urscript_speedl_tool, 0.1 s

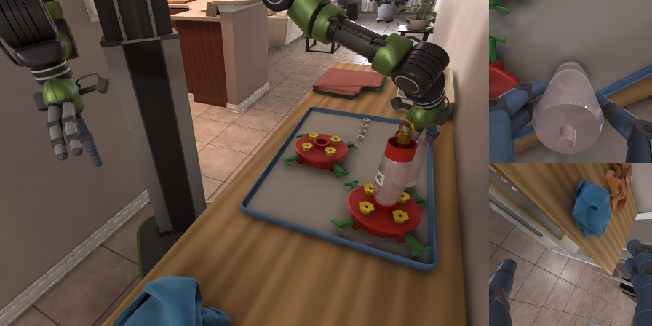R -307 281 448, 32 76 -57, 22 -64 -74, 126, tips 0 -75 146, 12 74 147, -12 74 147. L 390 414 596, 0 100 0, 89 0 46, 49, tips 0 33 145, 12 -33 147, -12 -33 147. Base. Camera 510, -3 57 82, 100 5 0

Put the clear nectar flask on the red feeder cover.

speedl(in_tool([0.000, 0.000, 0.000, 0.00, 0.00, 0.00]), a=5) # right
rq_move(0) # right
set_thumb([0.000, 0.000, 0.000]) # right
set_index([0.000, 0.000, 0.000]) # right
set_middle([0.000, 0.000, 0.000]) # right
speedl(in_tool([-0.001, -0.001, -0.066, 0.00, 0.00, 0.00]), a=5) # left
rq_move(186) # left
set_thumb([0.000, 0.000, 0.000]) # left
set_index([0.000, 0.000, 0.000]) # left
set_middle([0.000, 0.000, 0.000]) # left
set_base([0.000, 0.000, 0.00])
